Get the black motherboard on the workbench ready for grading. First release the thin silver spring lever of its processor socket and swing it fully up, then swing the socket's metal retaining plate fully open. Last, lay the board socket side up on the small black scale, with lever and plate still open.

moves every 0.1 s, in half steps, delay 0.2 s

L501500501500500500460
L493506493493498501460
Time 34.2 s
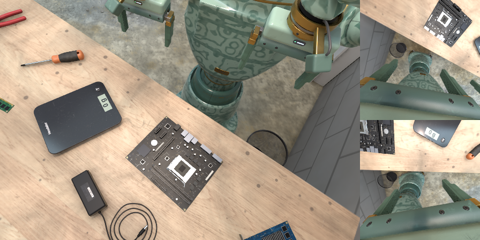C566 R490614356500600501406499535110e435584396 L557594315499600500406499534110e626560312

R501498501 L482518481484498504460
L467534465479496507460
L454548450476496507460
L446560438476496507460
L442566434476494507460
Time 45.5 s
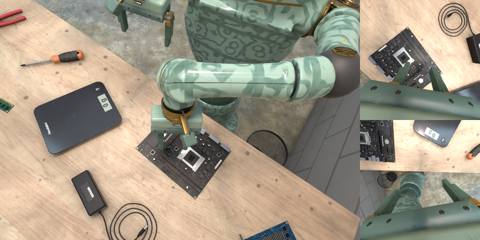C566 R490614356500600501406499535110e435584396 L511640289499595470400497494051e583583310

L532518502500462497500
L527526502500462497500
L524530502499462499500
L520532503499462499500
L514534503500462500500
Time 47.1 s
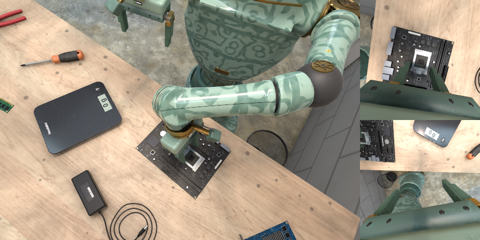C566 R490614356500600501406499535110e435584396 L522655289524595481439500421051e579592309

L501528499
L500522500
L500514500500502500500
hold
hold
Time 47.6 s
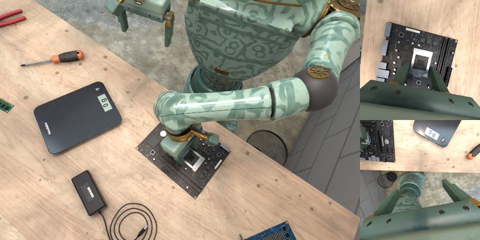C566 R490614356500600501406499535110e435584396 L522661289524595480438499422051e579595309

L500500500500500500497
hold
L501500501500500500497
hold
hold
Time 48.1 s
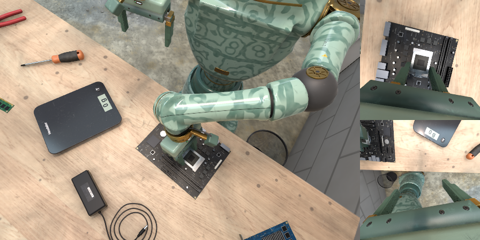C566 R490614356500600501406499535110e435584396 L522661289524595480438499422047e579596309

hold
L501494501505500509500
L501488501514500517496
L503480497519500523509
L506474497519500523500
L507470496521500524500
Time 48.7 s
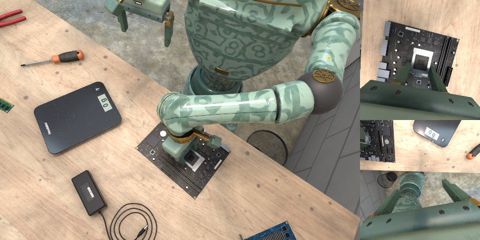C566 R490614356500600501406499535110e435584396 L522661289518597485437499422047e583596306

L510472493521500527500
L514476489522498529500
L519478488523498527500
L520482486523500527500
L522488485523500530500
